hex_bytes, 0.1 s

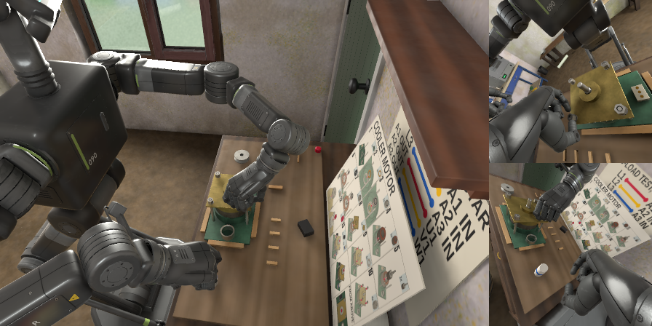R -111 581 274, -1 100 0, 89 1 45, 9, tips 17 30 106, 18 65 108, 6 43 74, -10 40 66, -21 39 59. L -17 639 491, 3 99 -12, 97 0 24, 9, tips 18 -30 107, 18 -64 108, 6 -44 72, -10 -41 63, -22 -40 57. Base. Camera 744, -2 70 71, 100 3 0

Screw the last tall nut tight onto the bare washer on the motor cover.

800800800800800800E7B8008008008008008008008008008008008008008008008028098027BC8055DCE7D80080080080080080080080680D801802813800800800800800800
